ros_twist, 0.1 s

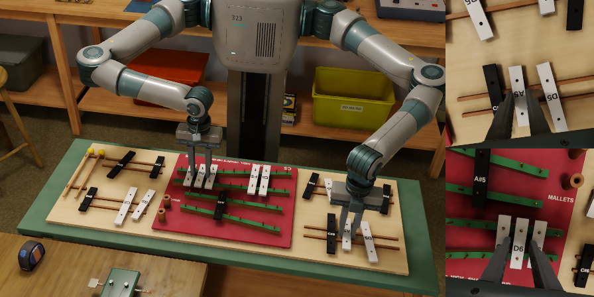R 545 -98 884, 0 0 -100, 0 -100 0, 35. L 679 351 852, 0 0 -100, 2 100 0, 21. Base. Camera 1650 160 1909, -76 -13 -64, -18 98 1

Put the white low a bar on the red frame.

right_twist: {linear: {x: 0.001, y: 0.001, z: 0.030}, angular: {x: 0.00, y: 0.00, z: 0.00}}
right_gripper: {position: 0.035}
left_twist: {linear: {x: 0.001, y: 0.000, z: 0.039}, angular: {x: 0.00, y: 0.00, z: 0.00}}
left_gripper: {position: 0.000}
cmd_vel: {linear: {x: 0.000, y: 0.000}, angular: {z: 0.00}}
